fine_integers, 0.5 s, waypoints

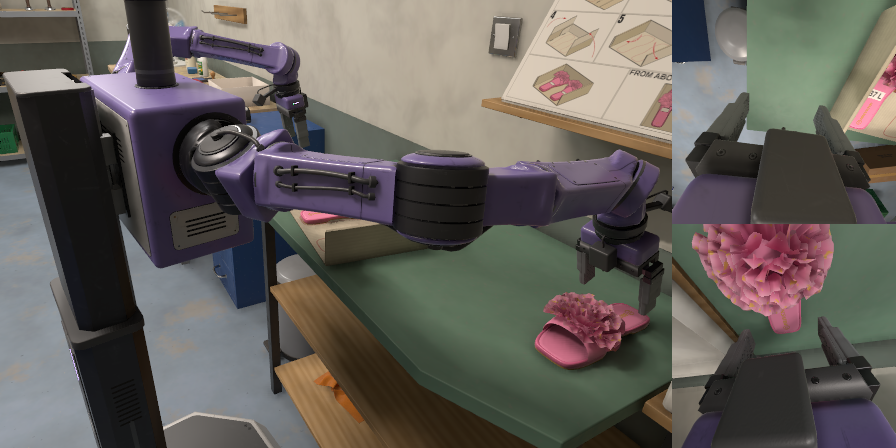R 570 -568 904, 34 -5 -94, 11 99 -1, 92. L 494 287 966, 17 -3 -98, -18 -98 0, 94. Base. Camera -194 -826 1335, 54 72 -44, 81 -59 2
57042,-56829,90380,1530,27911,-429,9178,49433,28706,96644,31007,-2806,2718,9395,0,0,0

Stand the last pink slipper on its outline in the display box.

57261,-57088,83394,1889,31401,-56,9178,49427,28681,96655,31009,-2807,2716,9395,-6,0,0
